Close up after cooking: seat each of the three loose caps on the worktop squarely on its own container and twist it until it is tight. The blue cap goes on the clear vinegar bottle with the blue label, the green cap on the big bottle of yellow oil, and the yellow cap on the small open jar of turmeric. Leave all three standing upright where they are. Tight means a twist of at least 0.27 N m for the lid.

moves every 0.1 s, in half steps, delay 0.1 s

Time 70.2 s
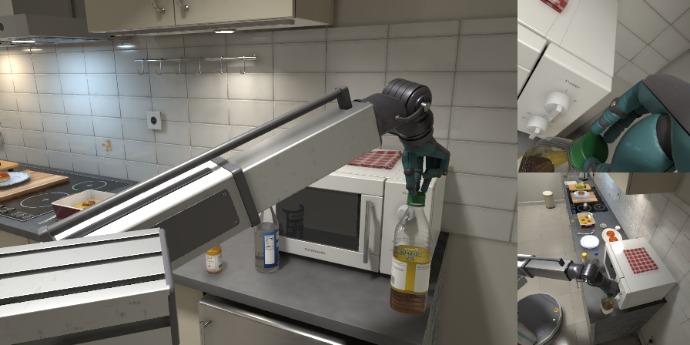C515 R582569463501600501576499565023t514529621i524566623m506567622r492531577l482532569e544526430

R499520502499580502500t502509498r500499496l501499496
R498520504499580502500t502510498i499495499m499496500r500499496l502500496
R498520504499582502500
R498520504498582504500t501509498r500499496l501500496
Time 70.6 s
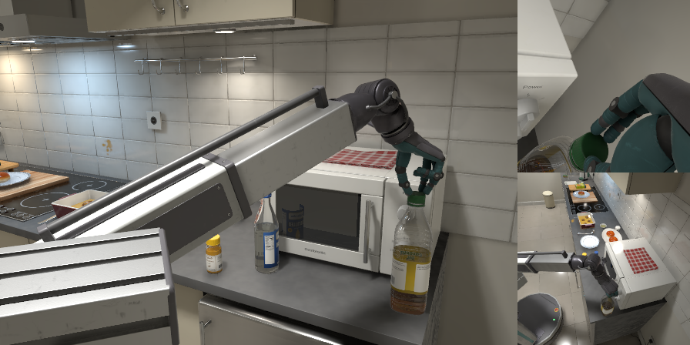C515 R582569463501600501599499512022t514529621i524566623m506567622r492530573l483531564e535527441

R498520504498578504500t501508498i499496499m500497500r500499496l500499496
R498520504499572502500t501506499r500499496
R498520504499554502500i500497500m500498500r500499496l500500498
R498520504498536504500r500500496
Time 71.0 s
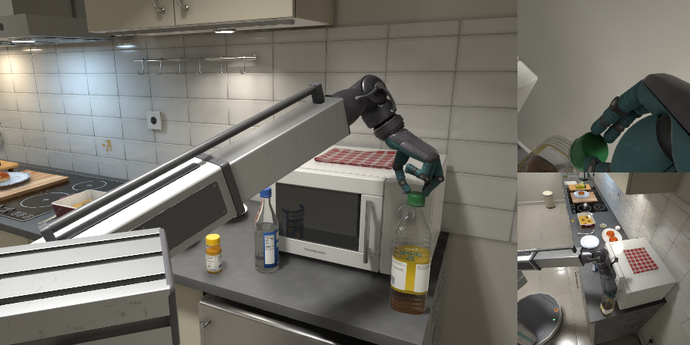C515 R582569463501600501591499459022t515529621i524566623m506567622r492529569l483530559e535526455

R498518504498520504500
Rt501505499i499497499l501500501
Rt501503499i499498499m500498500r500501500l501500503
Rt500502500m500499501r500501502l500500504
